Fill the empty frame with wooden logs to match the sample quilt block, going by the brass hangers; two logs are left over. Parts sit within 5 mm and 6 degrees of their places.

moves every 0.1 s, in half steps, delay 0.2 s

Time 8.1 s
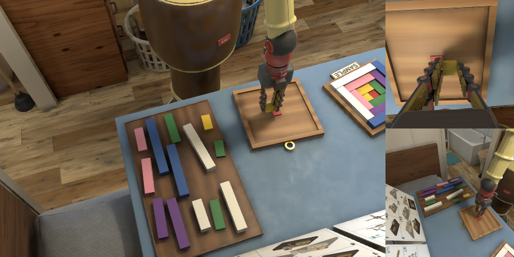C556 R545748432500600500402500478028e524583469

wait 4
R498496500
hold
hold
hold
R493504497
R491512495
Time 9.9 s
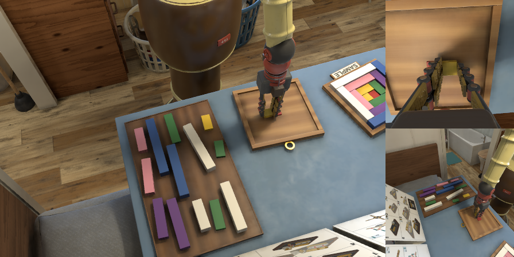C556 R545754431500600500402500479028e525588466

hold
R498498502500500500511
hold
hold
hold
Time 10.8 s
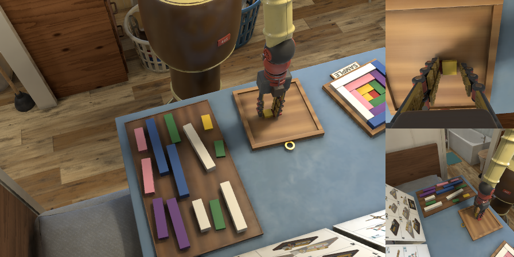C556 R545754431500600500402500479039e525588465

R498472500
R496460501
R489454498500500500504
R477452496
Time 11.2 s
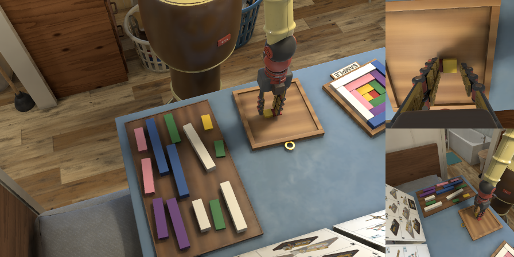C556 R545751431500600500402500479039e525586467

R451458488
R424466480
R397480476
R378492471
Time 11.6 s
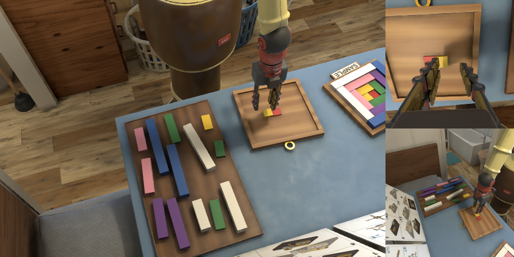C556 R538742429500600500402500478041e519579470

R370502473
R371508479
R386514486
R409518491498502502500
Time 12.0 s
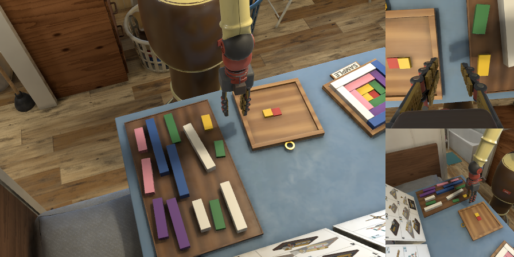C556 R513741423501600501402501479043e504577467

R440518496
R467518499
R488516502
R496510501
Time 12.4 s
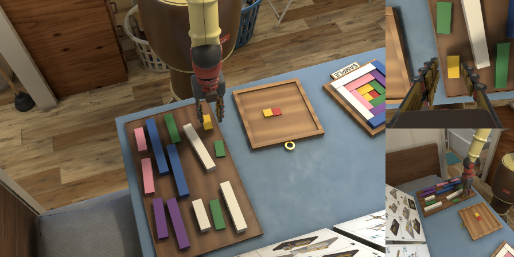C556 R496745421501600500402501479043e492579463

R500504500
hold
hold
hold
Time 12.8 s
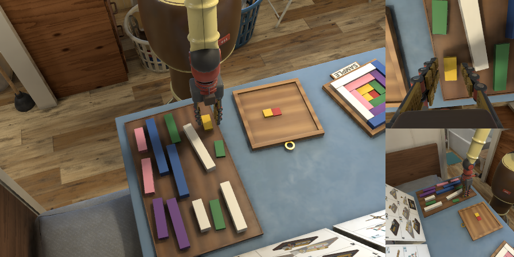C556 R495748420500600500402500479043e491582461

hold
hold
R503496504
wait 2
R501498504
hold
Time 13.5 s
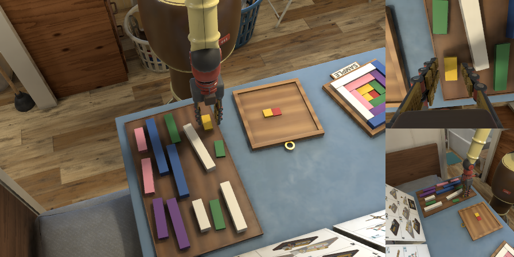C556 R496748421500600500402500479043e492582461

hold
R498506502
R498518502
R496526503
R496526503
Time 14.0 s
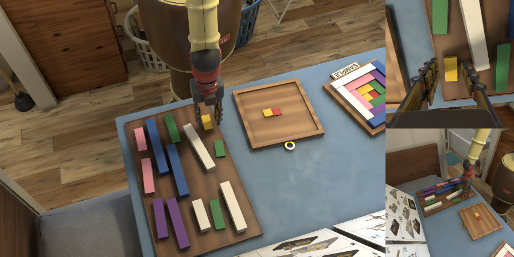C556 R496748421500600500402500479043e492582460

R498520502
R500512502
R500504502
hold
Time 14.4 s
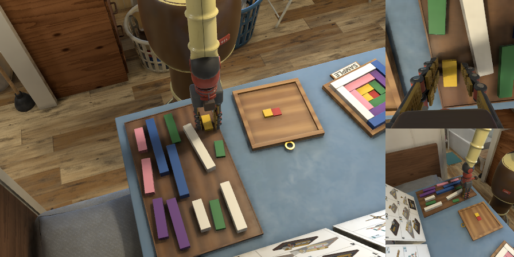C556 R495755421500600500402500479043e492587457

hold
hold
R500496502500502500476
hold
hold
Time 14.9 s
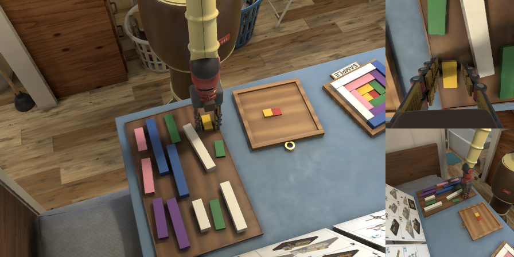C556 R495755421500600500402500480043e492588456

hold
hold
R501496504
hold
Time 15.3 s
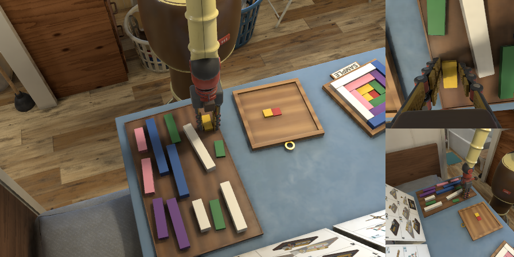C556 R495755420500600500402500480031e492588456

hold
R500492502
R500484502
R500472502
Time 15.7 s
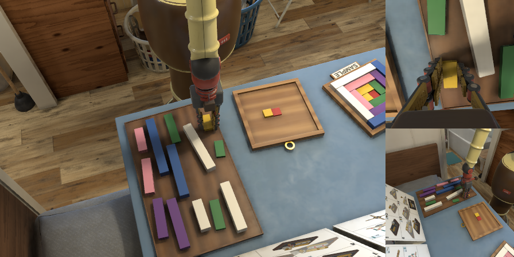C556 R495755421500600500402500480028e492588457

R501462504
R503454504500498500500
R505452503500496500500
R517458505500488500500
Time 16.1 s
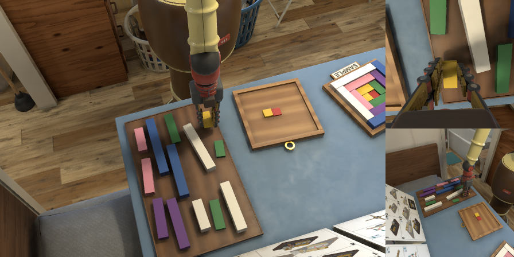C556 R495749421500600500402500480028e491584459

R533468505500474500500
R552480510500460502500
R571488513500446500500
R584496519500436500500
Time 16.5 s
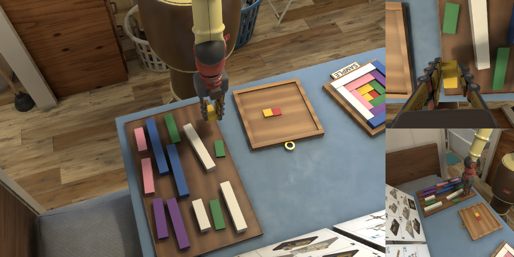C556 R498742421500600500404500471028e493578464

R591498524502432498500
R592498529502430498500
R590496532500428498500
R587498538500428498500
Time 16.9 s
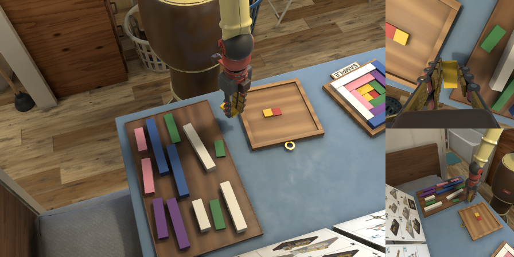C556 R518742425499600500430500428028e504577467

R588502540500428498500
R584506543500430498500
R580510542502432498500
R567516540502442498500
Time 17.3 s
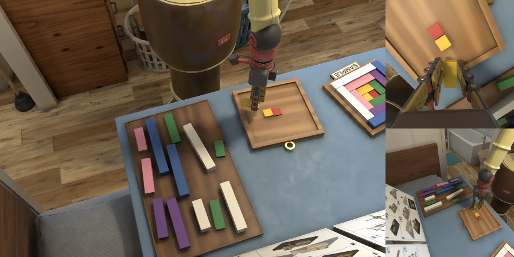C556 R536742432499600500476499403028e516577471

R552518534502454498500
R534518525500468498500
R516516514500482498500
R505514505500492498500
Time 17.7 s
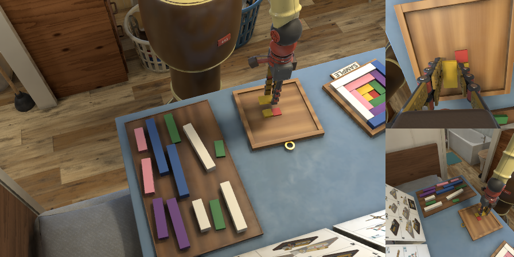C556 R550746440499600500515500401028e526580474

R498508500
R496504501500500500500
hold
hold
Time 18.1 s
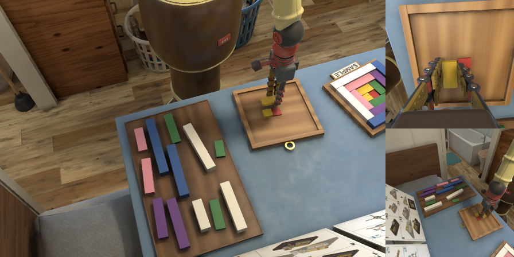C556 R551749441500600500521500402028e529582474

hold
hold
R498496500
R496496499
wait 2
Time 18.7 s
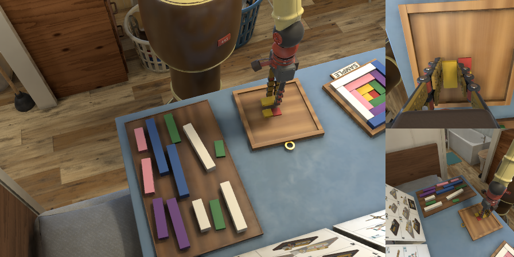C556 R551749441500600500521500402028e529583474

hold
R496504503500498500500
R496512503
R496518501
R498518500
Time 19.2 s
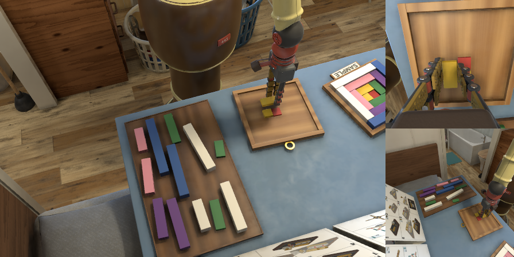C556 R551750441500600500522500402028e529583473

R500512498
R499504496
R497502496
R498502498
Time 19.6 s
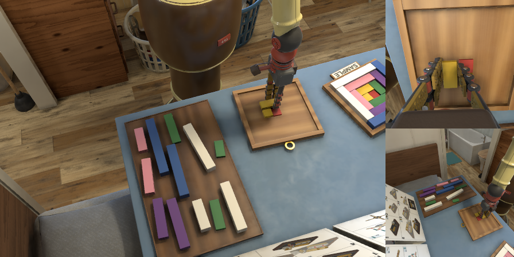C556 R551753441500600500522500402028e530586471

hold
hold
R498500500500500500511
hold
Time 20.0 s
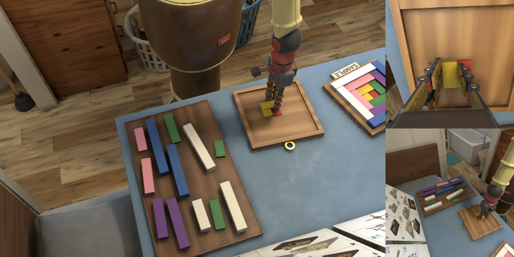C556 R551754440500600500522500402028e530587471

hold
hold
hold
hold
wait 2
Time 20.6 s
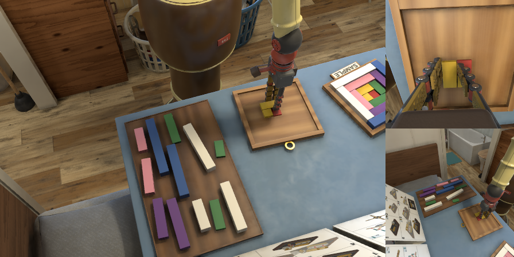C556 R551754440500600500522500402034e530587471

R498494502
R498486502
R498472500
R496460501
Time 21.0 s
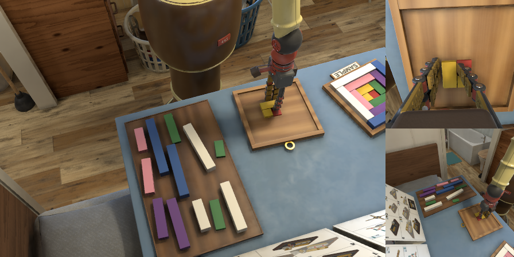C556 R551754440500600500522500402039e530587471

R491452495500500500534
R482450487
R463458470500502500500
R442470453502504500500
